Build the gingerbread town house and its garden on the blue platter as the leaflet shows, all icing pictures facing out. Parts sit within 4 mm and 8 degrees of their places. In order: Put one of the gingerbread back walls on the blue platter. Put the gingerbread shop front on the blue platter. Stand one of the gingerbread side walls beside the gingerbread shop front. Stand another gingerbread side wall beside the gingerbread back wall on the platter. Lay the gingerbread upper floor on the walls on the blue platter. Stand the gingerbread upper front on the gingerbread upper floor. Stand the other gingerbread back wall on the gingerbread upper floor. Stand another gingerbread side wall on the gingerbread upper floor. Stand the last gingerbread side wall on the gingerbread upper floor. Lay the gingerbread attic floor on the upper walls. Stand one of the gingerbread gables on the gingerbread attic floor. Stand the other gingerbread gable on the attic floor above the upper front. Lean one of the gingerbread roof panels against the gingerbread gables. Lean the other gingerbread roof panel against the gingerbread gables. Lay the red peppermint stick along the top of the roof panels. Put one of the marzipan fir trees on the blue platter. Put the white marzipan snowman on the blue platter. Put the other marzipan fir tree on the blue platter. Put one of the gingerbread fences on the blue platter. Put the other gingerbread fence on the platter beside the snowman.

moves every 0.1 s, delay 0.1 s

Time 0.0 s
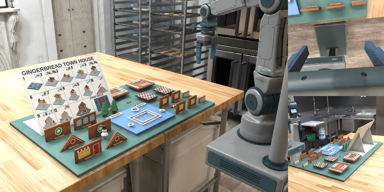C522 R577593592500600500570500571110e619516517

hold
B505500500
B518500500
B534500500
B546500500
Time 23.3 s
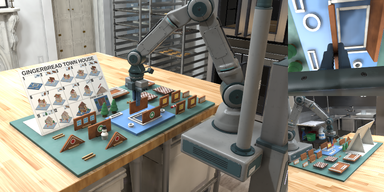C522 R494641566500600500572500431007e557526544

hold
hold
R500500500
hold
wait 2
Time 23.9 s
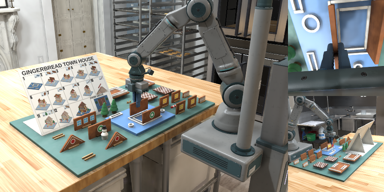C522 R494642566500600500573500431007e557526544

R500503500
R500506499500501499500
R501507499
R500505500
R500506501
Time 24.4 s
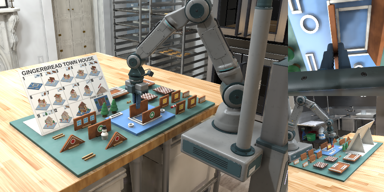C522 R494644566501600500572500430007e555527544

R500507500
R500505500
hold
hold
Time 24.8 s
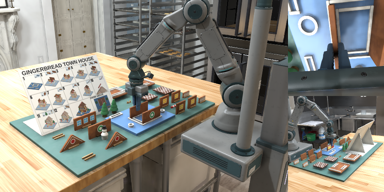C522 R494646566500600500572500431008e554528545

R500501500500500500510
hold
hold
hold
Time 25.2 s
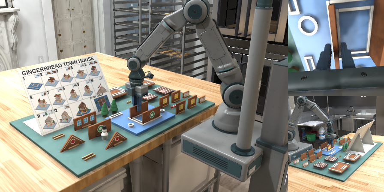C522 R493647566500600500572500430017e554528545

hold
hold
R500493500
R501486500
R502479502
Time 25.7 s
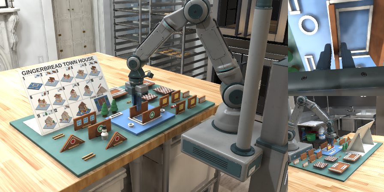C522 R494644566500600500572500431017e556527544

R504476505
R512482513
R521491523
R532497535
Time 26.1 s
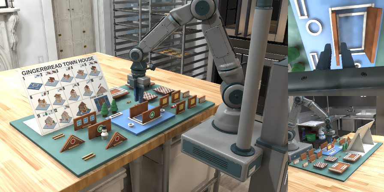C522 R499636572500600500572500431017e562524545

R539498543500500500504
R543498547
R544498547
R542499545
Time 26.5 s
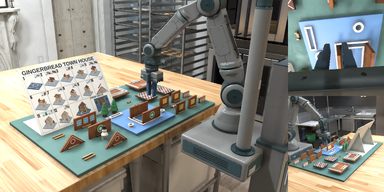C522 R516636591500600500572500431021e571521550

R537499540
R527502529
R517505518
R508508509
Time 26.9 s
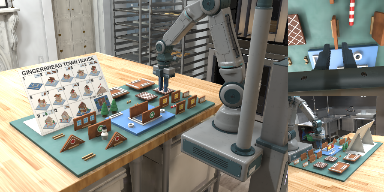C522 R528636604500600500572500431021e573521554

R502509503
R500506501
R500502500
hold
